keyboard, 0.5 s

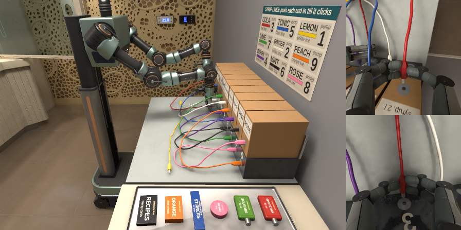R 209 557 1135, 6 98 18, 0 -18 98, 8, tips 0 -14 130, 12 11 131, -12 11 131. L 216 456 1305, 5 96 -26, 6 26 96, 8, tips 0 14 130, 12 -10 131, -12 -11 131. Base. Camera 592, -1 47 88, 100 3 0

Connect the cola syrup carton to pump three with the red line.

R> d22 f1 w1 x8 L> d20 r1 s1 j1 x8
